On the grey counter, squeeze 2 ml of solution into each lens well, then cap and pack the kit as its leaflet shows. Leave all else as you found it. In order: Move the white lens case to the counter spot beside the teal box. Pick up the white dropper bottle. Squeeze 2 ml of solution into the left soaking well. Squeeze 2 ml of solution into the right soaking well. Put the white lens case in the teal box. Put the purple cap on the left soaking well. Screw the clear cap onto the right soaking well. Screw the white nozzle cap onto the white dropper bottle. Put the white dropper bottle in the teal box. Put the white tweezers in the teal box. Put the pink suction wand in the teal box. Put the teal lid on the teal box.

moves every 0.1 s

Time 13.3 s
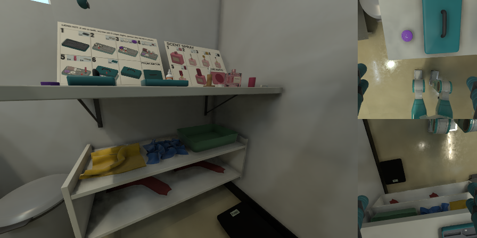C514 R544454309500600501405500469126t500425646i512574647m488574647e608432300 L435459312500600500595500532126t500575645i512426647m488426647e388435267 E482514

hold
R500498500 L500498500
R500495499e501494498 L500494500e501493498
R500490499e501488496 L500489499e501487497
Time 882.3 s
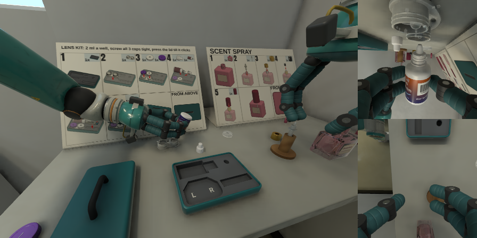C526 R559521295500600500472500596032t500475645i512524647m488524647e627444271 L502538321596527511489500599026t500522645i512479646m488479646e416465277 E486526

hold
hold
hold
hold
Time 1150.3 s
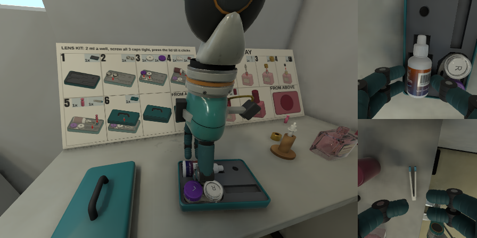C526 R633542300500600500541500409020t500481630i512518631m488518630e634435244 L510545294497599510505510401033t500526646i512476647m488476647e459436277 E486526

L500500500
hold
hold
hold
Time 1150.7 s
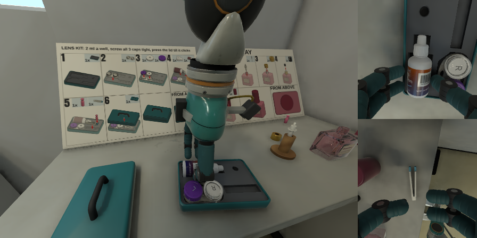C526 R633542300500600500541500409020t500481630i512518631m488518630e634435244 L510545294497599510505510401034t500526646i512475647m488475647e458436277 E486526

hold
L498489499500498500500t500498500i500502500m500502500
L494478497500493500500t500494499i500504499m500505499
L484475492499480499500t500490497i500508498m500508498
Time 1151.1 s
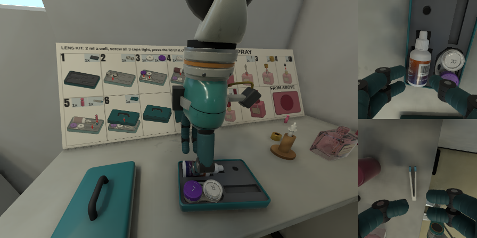C526 R633542300500600500541500409020t500481630i512518631m488518630e634435244 L508539293497599510513510401028t500523645i512478646m488478646e457432276 E486526

L474480487498467498500t500499500i500501500m500501500
L468484485498460498500t500503501i500498501m500498501e482473488
L467488484498458499500
L466489483499457498500
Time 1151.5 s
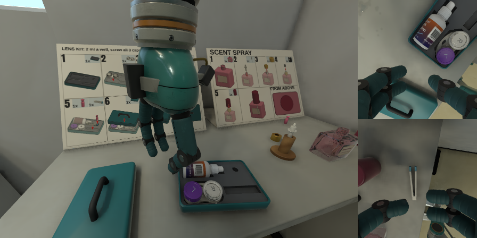C526 R633542300500600500541500409020t500481630i512518631m488518630e634435244 L495533286495600504566506425029t500523645i512478647m488478647e449422271 E486526

L466490482499456498500m500499500
L465489483499456498500e480476482
L466490483499457497500e476482483
L467490483499458497500e461491486
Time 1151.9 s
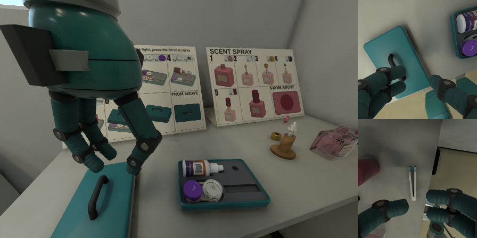C526 R633542300500600500541500409020t500481630i512518631m488518630e634435244 L480528279498600501598502480029t500524646i512477647m488477647e439412264 E486526

L469489485500461498500e455497487
L475493487500468499500e463500489
L483495491500478499500e473501491
L491498495499488500500e484503496
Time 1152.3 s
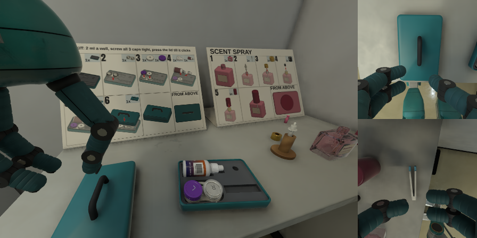C526 R633542300500600500541500409020t500481630i512518631m488518630e634435244 L470525274500600501598499521030t500524646i512477647m488477647e423411259 E486526

hold
hold
hold
hold
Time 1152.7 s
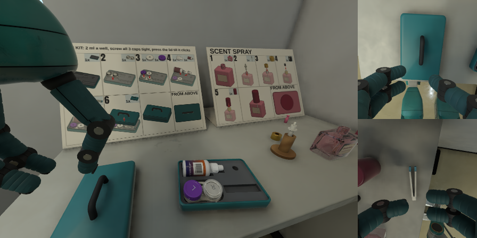C526 R633542300500600500541500409020t500481630i512518631m488518630e634434244 L470525274500600500597500523030t500524646i512477647m488477647e421412259 E486526

hold
hold
R501507502
R502515504500501500500
